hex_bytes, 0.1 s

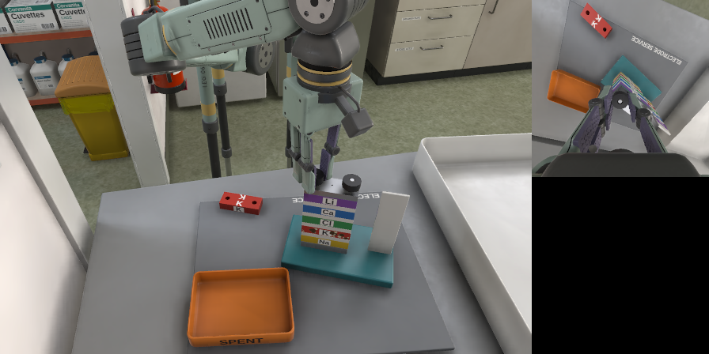R 65 373 425, 0 100 0, 89 0 46, 25. Base. Camera 559, -1 67 74, 100 2 0

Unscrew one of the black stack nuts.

8008008007FE802557E25800800800
